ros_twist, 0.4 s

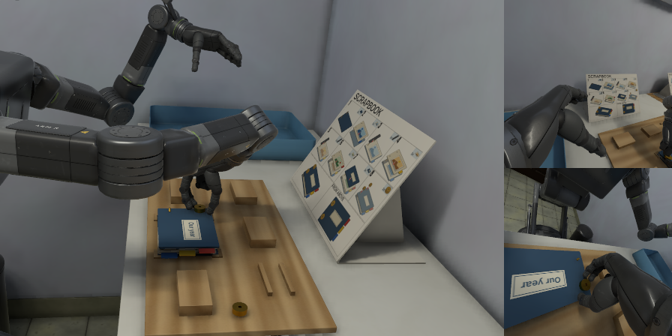R 497 -80 47, 1 1 -100, -78 62 0, 32, tips 15 23 124, 24 71 126, 6 70 125, -10 41 66, -22 39 60. L 548 283 292, 21 -72 -66, -96 -3 -28, 96, tips 15 12 123, 21 -106 124, 4 -106 125, -13 -107 122, -28 -104 102. Base. Camera 405 -1064 521, 18 92 -36, 98 -16 10

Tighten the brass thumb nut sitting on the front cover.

right_twist: {linear: {x: 0.000, y: 0.000, z: 0.001}, angular: {x: 0.00, y: 0.01, z: 0.93}}
right_gripper: {position: 0.017}
right_thumb: {thumb_x: 0.000, thumb_y: 0.019, thumb_z: 0.000}
right_index: {index_x: 0.000, index_y: -0.020, index_z: 0.000}
right_middle: {middle_x: 0.000, middle_y: -0.018, middle_z: 0.000}
right_ring: {ring_x: 0.000, ring_y: 0.000, ring_z: 0.000}
right_little: {little_x: 0.000, little_y: 0.000, little_z: 0.000}
left_twist: {linear: {x: 0.000, y: 0.001, z: 0.000}, angular: {x: 0.00, y: 0.00, z: 0.00}}
left_gripper: {position: 0.096}
left_thumb: {thumb_x: 0.000, thumb_y: 0.000, thumb_z: 0.000}
left_index: {index_x: 0.000, index_y: 0.000, index_z: 0.000}
left_middle: {middle_x: 0.000, middle_y: 0.000, middle_z: 0.000}
left_ring: {ring_x: 0.000, ring_y: 0.000, ring_z: 0.000}
left_little: {little_x: 0.000, little_y: 0.000, little_z: 0.000}
cmd_vel: {linear: {x: 0.000, y: 0.000}, angular: {z: 0.000}}
